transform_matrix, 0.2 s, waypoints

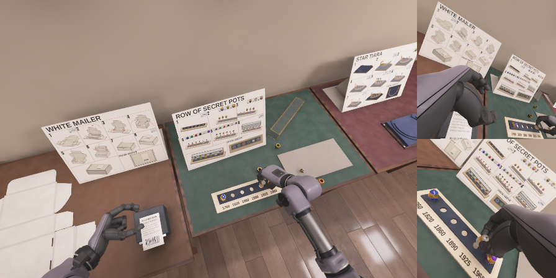R 387 -321 66, 0 4 -100, 96 27 1, 11, tips 15 34 124, 22 61 125, 5 60 125, -12 43 56, -28 40 51. L 369 170 237, 8 -90 -43, -96 -19 22, 48, tips 15 -16 124, 23 -78 126, 5 -78 125, -11 -40 66, -27 -38 59. Base. Head -17 60. Camera 224 -20 877, 48 -15 -87, -30 -96 0
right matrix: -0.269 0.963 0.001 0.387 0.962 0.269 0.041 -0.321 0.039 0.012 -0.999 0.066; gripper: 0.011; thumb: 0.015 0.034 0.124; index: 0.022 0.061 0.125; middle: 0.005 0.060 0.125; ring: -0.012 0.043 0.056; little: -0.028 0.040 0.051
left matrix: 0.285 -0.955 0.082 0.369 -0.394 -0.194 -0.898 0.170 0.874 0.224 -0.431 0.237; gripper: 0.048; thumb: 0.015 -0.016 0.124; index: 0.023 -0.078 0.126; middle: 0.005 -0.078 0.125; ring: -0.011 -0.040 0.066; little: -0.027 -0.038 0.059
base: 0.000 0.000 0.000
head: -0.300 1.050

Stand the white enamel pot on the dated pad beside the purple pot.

right matrix: -0.268 0.963 -0.001 0.386 0.963 0.268 0.042 -0.321 0.040 0.010 -0.999 0.064; gripper: 0.000; thumb: 0.016 0.049 0.119; index: 0.022 0.053 0.122; middle: 0.005 0.053 0.122; little: -0.027 0.040 0.051
left matrix: 0.284 -0.955 0.080 0.369 -0.393 -0.192 -0.899 0.170 0.874 0.224 -0.430 0.236; index: 0.023 -0.078 0.125
